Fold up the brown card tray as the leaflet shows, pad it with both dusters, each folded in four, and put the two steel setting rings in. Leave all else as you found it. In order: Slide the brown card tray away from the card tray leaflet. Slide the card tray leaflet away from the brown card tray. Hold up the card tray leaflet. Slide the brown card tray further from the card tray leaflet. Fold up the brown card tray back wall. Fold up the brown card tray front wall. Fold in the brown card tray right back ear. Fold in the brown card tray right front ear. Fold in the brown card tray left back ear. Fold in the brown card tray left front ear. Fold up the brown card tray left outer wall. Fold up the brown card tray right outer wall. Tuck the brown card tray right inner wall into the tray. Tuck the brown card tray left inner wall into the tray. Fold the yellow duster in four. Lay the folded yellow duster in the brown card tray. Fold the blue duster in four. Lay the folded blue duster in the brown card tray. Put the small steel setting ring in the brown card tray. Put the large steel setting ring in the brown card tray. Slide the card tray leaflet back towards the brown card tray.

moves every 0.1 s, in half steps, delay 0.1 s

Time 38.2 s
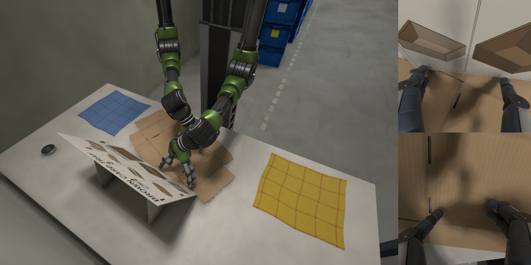C549 R489668369499600501418499557076t500454646i512546647m488546647e464600464 L474664333479593469415498553127t500575646i512426647m488426647e542604416

R507510496t500505500i500495500m500495500
R504512499i500495500m500495500
R502512499t500505500
R501512502t500512498i500491499m500491499
R501512502t500500499i500498500m500499500
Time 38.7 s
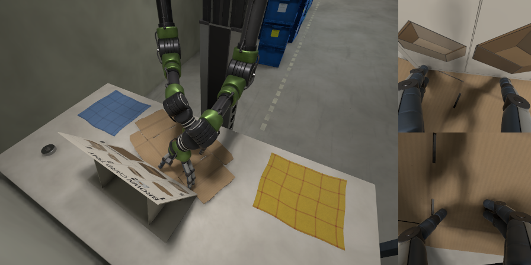C549 R490670368499600500418499557062t500461645i512540647m488539647e465600462 L474664333479593469415498553127t500575646i512426647m488426647e542604416

R499514504t500498500
R499516504t500494501
R499520504t500495501i500502500m500503500
R497522505t500495501i500502501m500503501
R497526505t500495501m500503501
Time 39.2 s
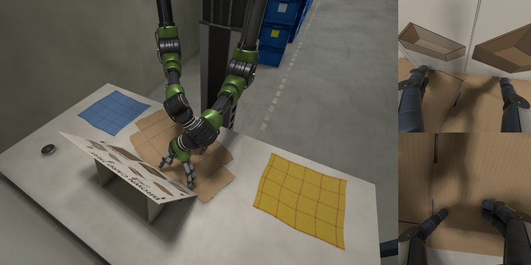C549 R491670368499600500418499557062t500461645i512540646m488539646e465600462 L474664333479593469415498553127t500575646i512426647m488426647e542604416

Rt500495501m500503501
hold
Rt500496501i500501501
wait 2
L497500499
L496500495
L494500494
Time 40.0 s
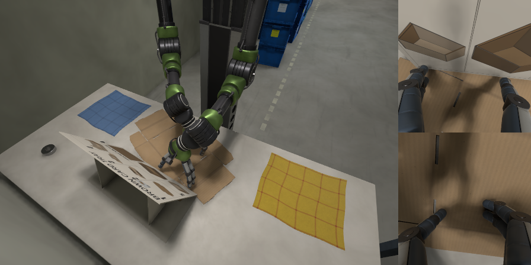C549 R491670368499600499418500557066t500457645i512541646m488541646e465600462 L474664333479593469415498553127t500575646i512426647m488426647e542604416

L493498492
Rt500499501m500501502 L491498490
Rt500502500i500498501m500498501 L490498488
Rt500507499i500495500m500495500 L490500488500498500500
Rt500511499i500492500m500491500 L490500488
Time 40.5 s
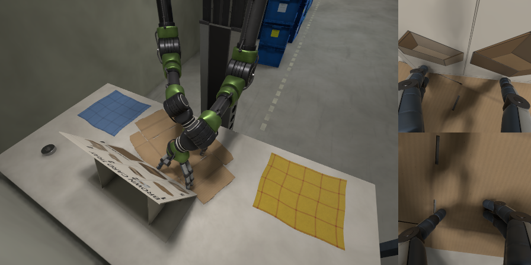C549 R491670367499600500418500557067t500457645i512541646m488541646e465599461 L472664331479593469415498553127t500575646i512426647m488426647e540603413

Rt500512499i500491500m500491500 L491500490
Rt500510500i500492500m500492500 L489502487501500502500i500501500
R499528509t500505500i500495500m500495500 L489504485
Rt500501501i500497501m500497501 L488506481
Rt500500501i500498501 L487508479i500504502
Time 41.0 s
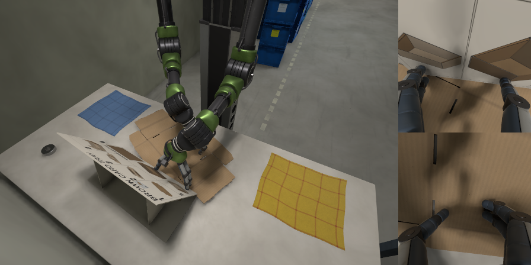C549 R490670368498600499418499557060t500463645i512539645m488539646e465599461 L470663330480593468414499551127t500575646i512423645m488426647e539603413

Rt500499501i500499501m500499501 L485506478i500505502
L485506478t500500499i500506502
Rt500498501i500500501 L485506478i500507503
Rm500500501 Li500508503
Rt500497501i500501501 Li500509504
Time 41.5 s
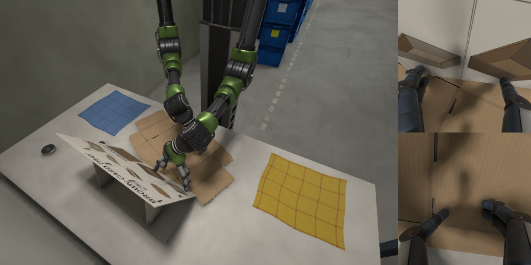C549 R490670367498600499418499557059t500462645i512538646m488539646e465599461 L469663329480593469414499551127t500575645i512422645m488426647e538602410

Li500510504
Rt500498500m500501501 Lt500499501i500511504
Rt500498500
Li500512505
Lt500498501i500513505
hold
Lt500497501i500514505
